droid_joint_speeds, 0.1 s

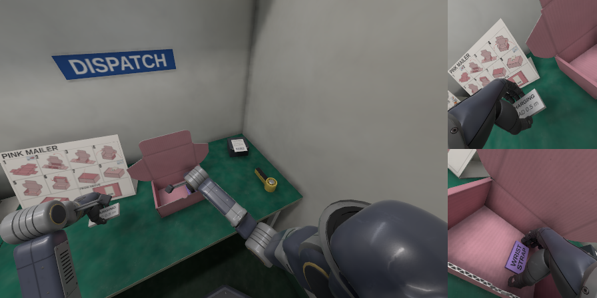R joints -2 28 -24 80 -4 -70 24, 575 -64 821, 1 0 -100, 100 5 1, 82, tips 15 -2 124, 21 94 126, 4 95 125, -12 95 122, -27 94 107. L joints 25 26 -18 108 9 -94 2, 511 251 937, 2 0 -100, -100 -5 -2, 44, tips 16 -20 124, 21 -79 125, 4 -79 125, -13 -80 121, -27 -75 109. Torso joints 585. Base. Camera 111 -34 1455, 69 -31 -65, -41 -91 0

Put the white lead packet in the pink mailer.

[-0.04, 0.34, 0.08, 0.40, 0.13, -0.72, -0.09, 0.15, 0.000, 0.000, 0.000, 0.000, 0.000, 0.000, 0.000, 0.000, 0.000, 0.000, 0.000, 0.000, 0.000, 0.000, 0.000, 0.00, 0.00, 0.00, 0.00, 0.00, 0.00, 0.00, 0.69, 0.000, 0.000, 0.000, 0.000, 0.000, 0.000, 0.000, 0.000, 0.000, 0.000, 0.000, 0.000, 0.000, 0.000, 0.000, 0.000, 0.000, 0.000, 0.00]
